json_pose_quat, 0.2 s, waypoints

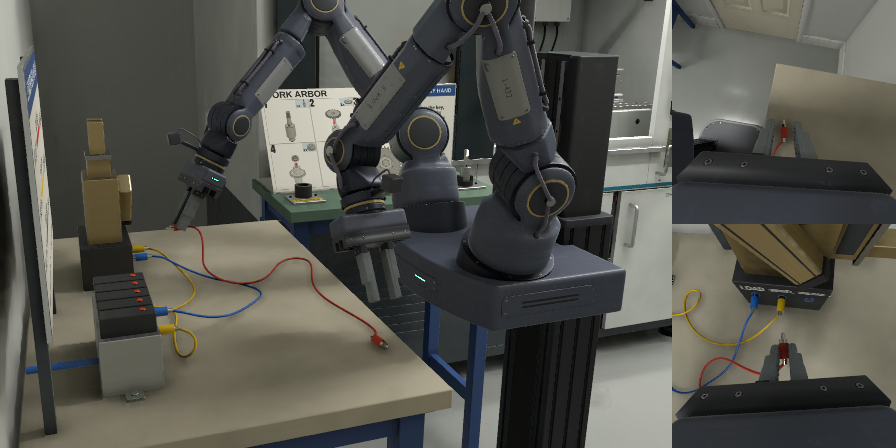R 555 -247 936, 49 11 -87, 20 -98 0, 12. L 327 229 939, -5 50 -86, 100 9 0, 25. Base. Camera 753 1159 1344, -34 -90 -28, -94 35 1
{"right": {"position": [0.555, -0.247, 0.936], "rotation": [0.029, -0.961, -0.098, -0.258], "gripper": 0.012}, "left": {"position": [0.327, 0.229, 0.939], "rotation": [0.193, -0.652, -0.711, -0.176], "gripper": 0.025}, "base": [0.000, 0.000, 0.000]}

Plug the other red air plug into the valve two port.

{"right": {"position": [0.587, -0.276, 0.919], "rotation": [0.007, -0.965, -0.034, -0.260], "gripper": 0.000}, "left": {"position": [0.329, 0.220, 0.916], "rotation": [0.196, -0.626, -0.736, -0.167]}}
